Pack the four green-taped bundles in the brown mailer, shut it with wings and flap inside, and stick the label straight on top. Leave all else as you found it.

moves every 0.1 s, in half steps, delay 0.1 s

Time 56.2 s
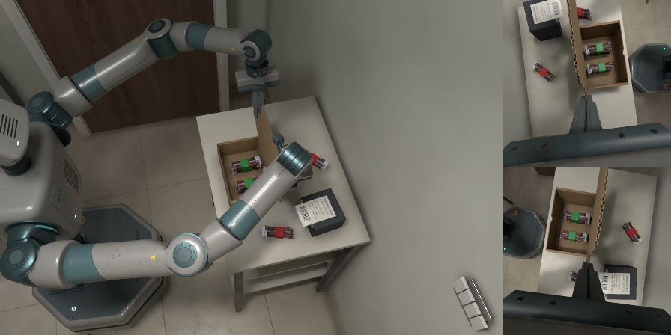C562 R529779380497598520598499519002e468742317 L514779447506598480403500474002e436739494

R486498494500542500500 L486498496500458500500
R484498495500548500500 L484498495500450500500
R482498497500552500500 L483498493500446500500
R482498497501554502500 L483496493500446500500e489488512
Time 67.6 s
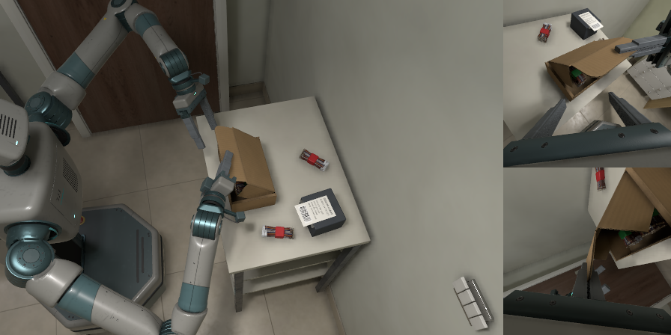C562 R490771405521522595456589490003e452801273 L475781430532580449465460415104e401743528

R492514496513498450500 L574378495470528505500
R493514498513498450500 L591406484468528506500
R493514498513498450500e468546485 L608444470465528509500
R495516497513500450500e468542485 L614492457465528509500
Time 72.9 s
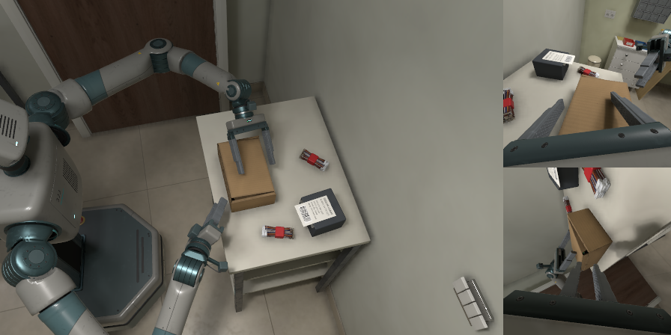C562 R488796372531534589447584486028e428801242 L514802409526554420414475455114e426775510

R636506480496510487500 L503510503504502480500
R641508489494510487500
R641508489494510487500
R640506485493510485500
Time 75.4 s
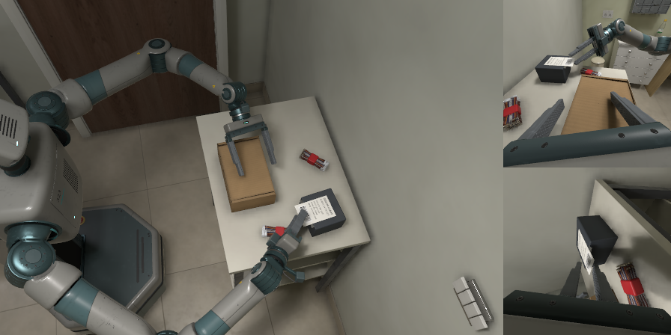C562 R548802367547533582460591486028e449803267 L514803409531552420412485456114e425777512

hold
hold
hold
hold
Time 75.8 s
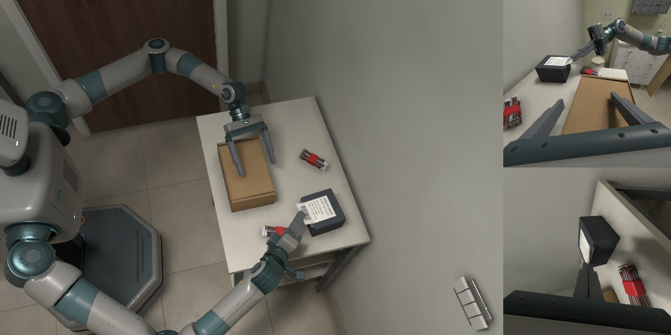C562 R548801368548532582462591487000e448803267 L514803409531552420412485456114e425777512

R497490499 L498488501
R500474500 L497472505504500499491
R503458501 L483456526506502492500
R504444501 L467448555508504485478
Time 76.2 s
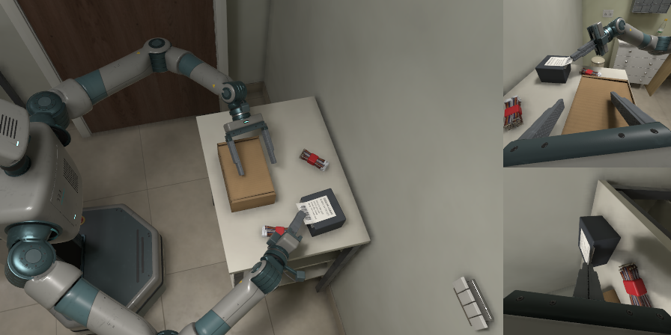C562 R549799368547533582461591486000e449801267 L514800410531553421411486456105e424775512

R505434503 L448460586512504477500
R503426503 L437472604514506472487
R504418505 L429482615516506470500
R501416508 L427486620516508470486e391496574
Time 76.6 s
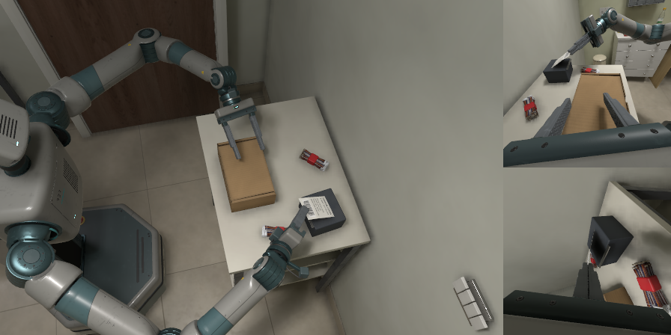C562 R550788368547533582461591486000e452795268 L506795424537553424409502458079e412773523

R481426521500502500500 L425488622516508470500e386498570
R458442534500504500500 L425486622516508470486e380494565
R428466552 L425486620516508470500
R405486564500506500500 L425486620516508470483
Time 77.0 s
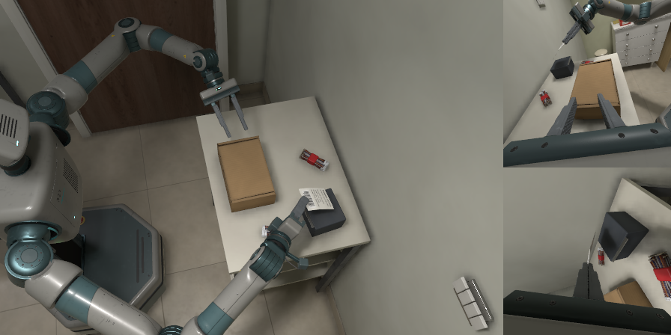C562 R545778373548533581460591486000e454790267 L495793444543553427410520462051e393772535

R391498572500506500500 L427484620516508470500
R384504577500506500500 L433482614517506474480
R382504579502506499500 L458476580517504486500
R381504580 L492470534515502501500
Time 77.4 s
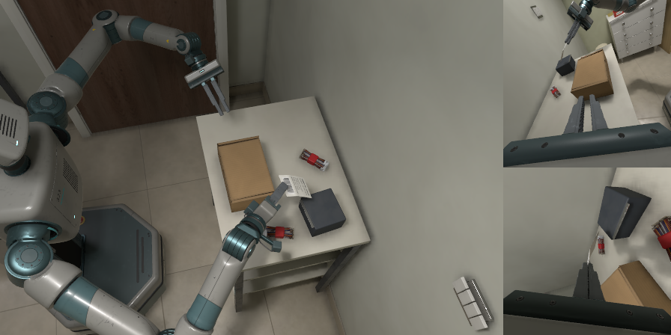C562 R528778385551534579460591488000e453792267 L484791462548552430413537467014e374770541

R381506580502504499500e510528537 L531472473508498518500
R382506579501504502500e515528548 L559480427503496530500
R382506579501506502500e519528561 L573486399499494536500
R384502577500506500500e522528571 L578488387495492537500
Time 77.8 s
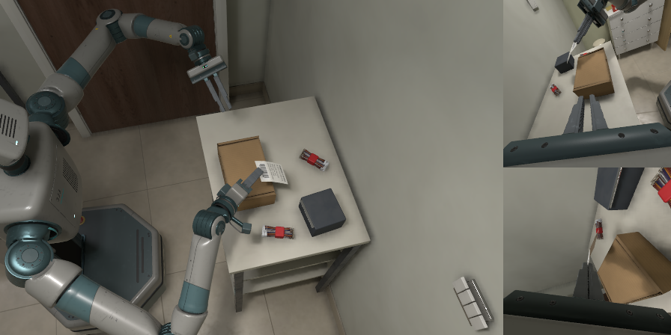C562 R510779398554533578459591489000e455797273 L491787455542560432409526467014e388768537

R397502566500506500500 L577486385495490537500
R418500551 L575486386495490537500e640470420
R449500531 L565486400495492531500
L550488419497494524500
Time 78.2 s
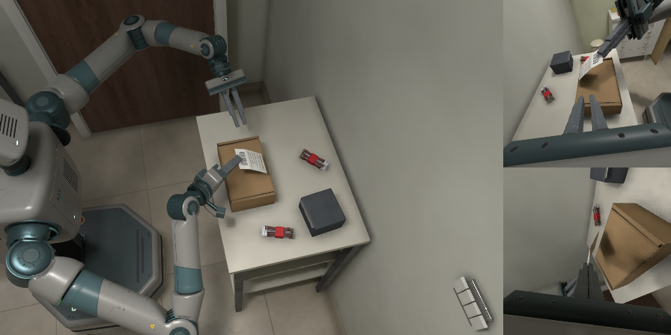C562 R496780407556533576459591490000e457800283 L503786438532565432407506463014e410764525

R489498504 L530492449499496515500
R494498502
hold
L499496498500498500500
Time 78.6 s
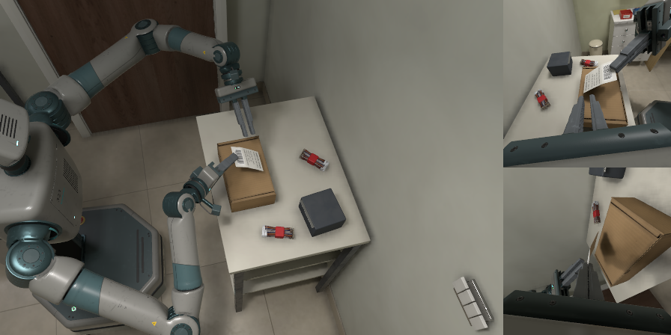C562 R495780408556533576459591490000e458801284 L507785432529567432408500461014e417762520

hold
hold
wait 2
R497514499 L503506478
R497530497 L509516455
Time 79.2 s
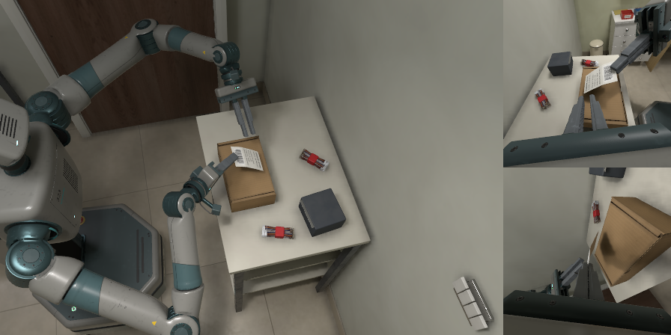C562 R495780408556533576459591490000e458801284 L507785431529567432408500461014e417762520

R495550497 L514528426
R494562495e475546487 L520536410
R491564497e474546485 L520538410
R488560495 L516536419
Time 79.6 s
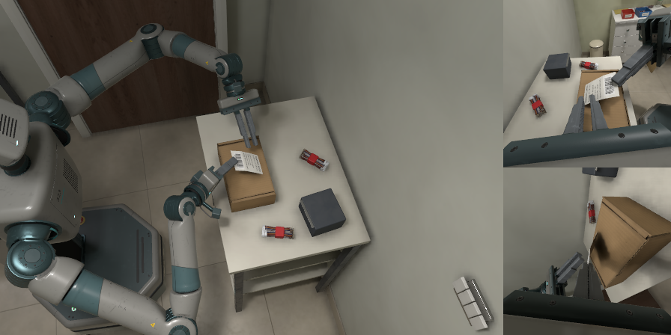C562 R495789408556534576459591490000e454807283 L510790419529567432408500461014e424764514

R486552496 L512536439
R488544495 L508540458
R491530497 L503546476
R493518498500500500514 L501548489
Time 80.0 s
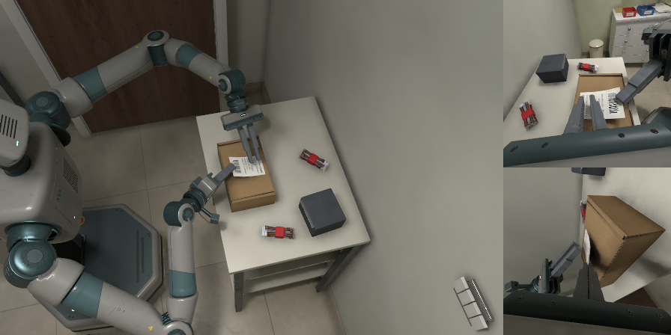C562 R493797407556533576459591490000e451813281 L512797411529567432408500461014e427767510

L499536496
hold
hold
R496498499
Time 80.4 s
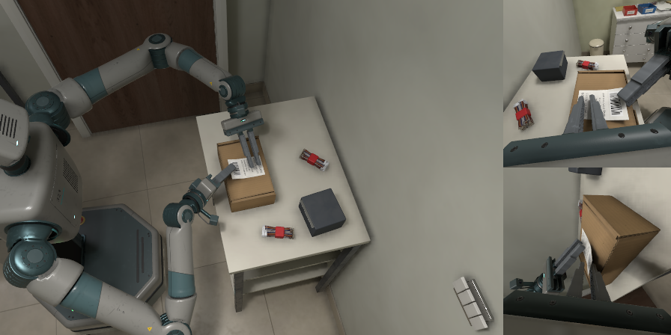C562 R492798407555533576459591490014e450814281 L512800411529567431408500461014e427769510

R482498495499500509500
R463494491495500518500e514476498
R450484482494500527500e520458498
R450474474493500530506e525446492 L497504499
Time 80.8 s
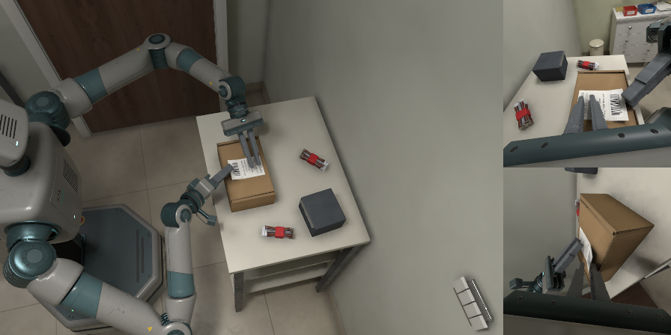C562 R488797406553538576452587489014e451812281 L512800411530566431408500461014e427769510

R459458458493498532500e522432478 L497488499
R473446441495496531521e515426455 L496470499
R499440418500490525500 L486462496e499474503
R522440398506486519527 L470464493
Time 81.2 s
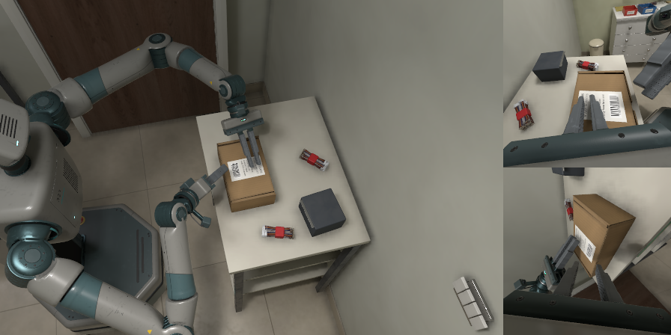C562 R484791399545548575439578486042e454801275 L512798411529567432408500461014e427768510

R539442385511484513500 L452484488
R545444379514482510538 L441506485
R547444378514482510500 L450528489
R544444381514482510530 L468542493
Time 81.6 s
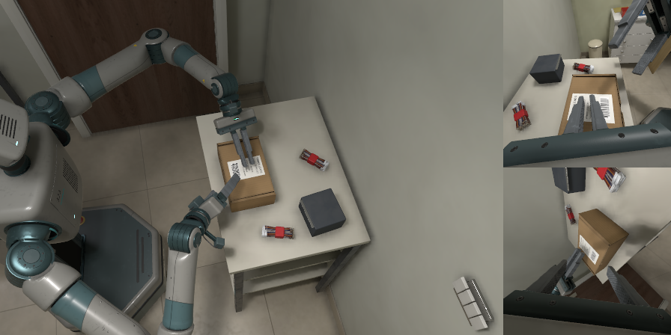C562 R490782380534547582435574484108e445795257 L504797409530567432408500460014e424766513

R539450397514486510500 L486536496
R528458418511488507500 L496520499
R517472448 L498486501
L496466501
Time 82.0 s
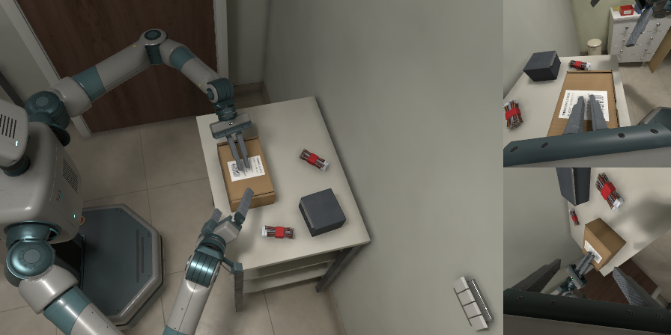C562 R496775366526543586433572484128e439792248 L503801408529567432408500461014e423768514

L489458497
L475462493
L457486491
L448506489
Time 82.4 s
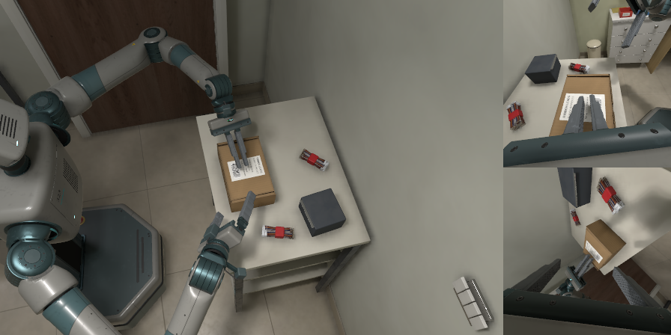C562 R496775364525543587433572484128e438792247 L500796408529567432408500461014e423765515

L457528491
L473542494
L487536498
hold
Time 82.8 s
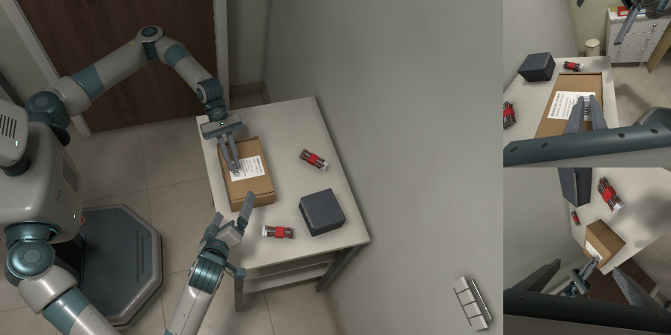C562 R496775364525543587433572484128e438792248 L495801407529567432408500460014e421768516

hold
L498506501
hold
hold
hold
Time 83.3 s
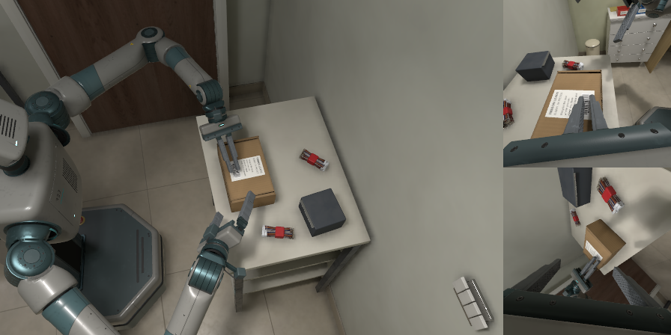C562 R496775365525543587433572484128e438792248 L495801407530567432408500461014e420768517

hold
R499500503
hold
hold
R500500500
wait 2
R498498501
L498496501e502492499
L498480501
L495460512501500502517
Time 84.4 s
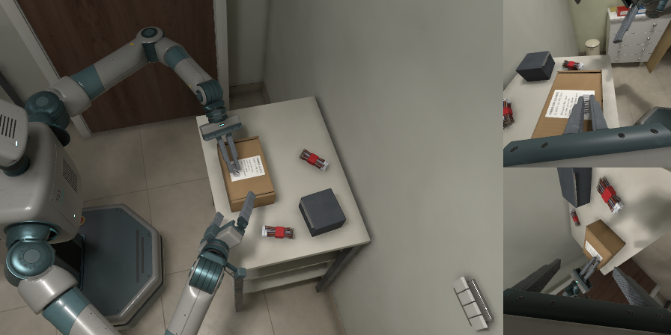C562 R496775365525543587433572484128e439792248 L495801407529567432408500461014e420768517

L489438533500500500500
L481432560500500500540
L477432585500500500528
L473440601500500500528
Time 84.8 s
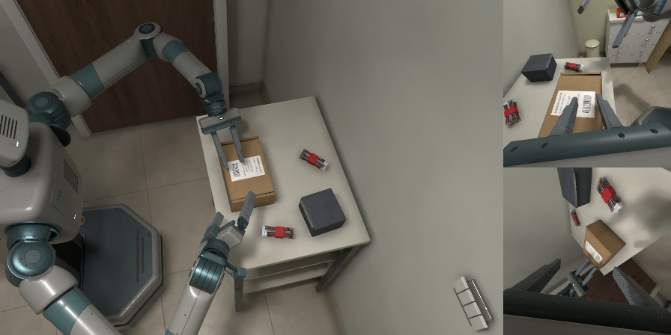C562 R496775365525543587433572484128e439792248 L493793412529567432408500460059e416763521

L471444608
L472444610500500500527
L470444610e434484542
L473448601500500500514e440484536
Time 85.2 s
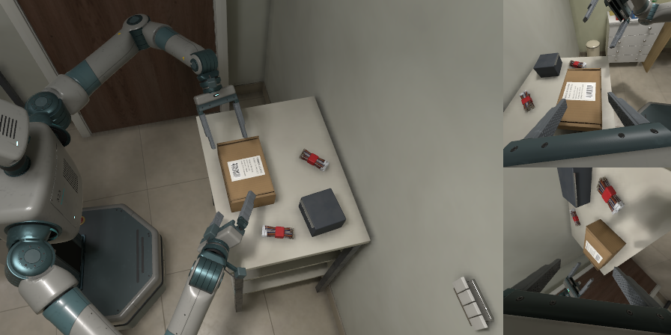C562 R496775365525543587433572484128e439792248 L490784429530567432408500460114e405762528

L477456585e455482525
L483470560
hold
L494492514
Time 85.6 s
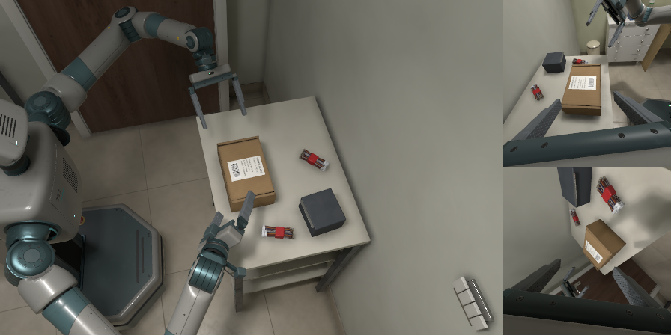C562 R496775365525543587433572484128e439792248 L486777442530567432408500460128e399759532

hold
hold
hold
hold
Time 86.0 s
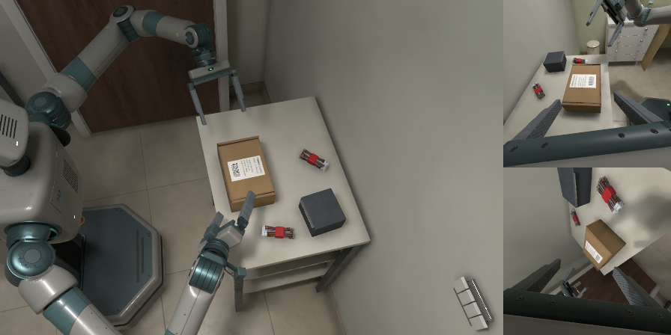C562 R496775365525543587433572484128e439792248 L486777443529567432408500460128e398759532

hold
hold
hold
hold
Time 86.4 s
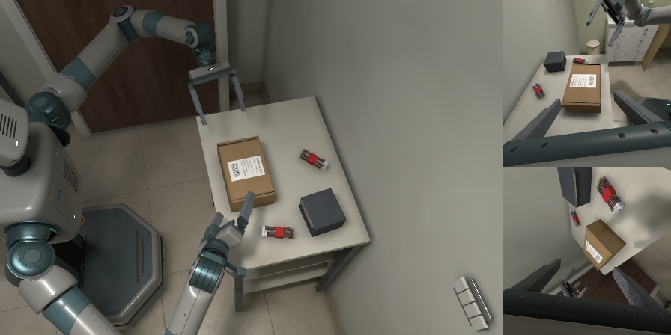C562 R496775365525543587433572484128e439792248 L486777443530567432408500460128e398759532

hold
hold
hold
hold
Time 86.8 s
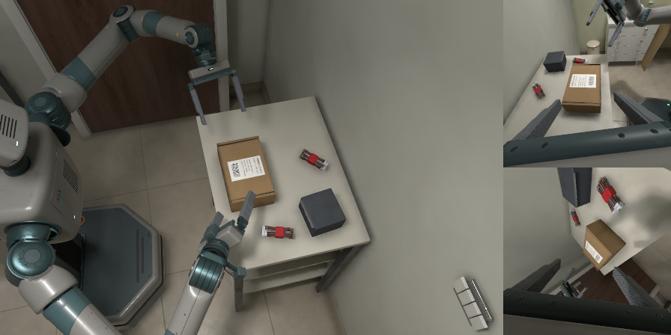C562 R496775365525543587433572484128e439792248 L486777443529567432408500460128e398759532

done
